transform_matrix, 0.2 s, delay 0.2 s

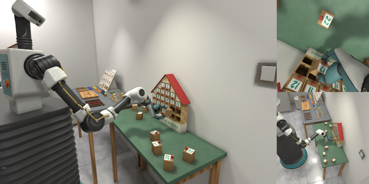R 570 -514 136, 82 -54 -17, -13 11 -99, 36, tips 15 21 124, 23 73 126, 6 72 125, -10 42 56, -22 42 51. Base. Camera -273 -952 506, 77 59 -24, 61 -79 -2
matrix: -0.553 -0.128 0.823 0.570 -0.833 0.112 -0.542 -0.514 -0.023 -0.986 -0.168 0.136; gripper: 0.036; thumb: 0.015 0.021 0.124; index: 0.023 0.073 0.126; middle: 0.006 0.072 0.125; ring: -0.010 0.042 0.056; little: -0.022 0.042 0.051
base: 0.000 0.000 0.000

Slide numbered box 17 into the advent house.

matrix: -0.536 -0.120 0.836 0.577 -0.844 0.063 -0.532 -0.514 0.011 -0.991 -0.135 0.136; gripper: 0.021; thumb: 0.016 0.038 0.120; index: 0.022 0.064 0.124; middle: 0.006 0.064 0.123; ring: -0.011 0.042 0.057
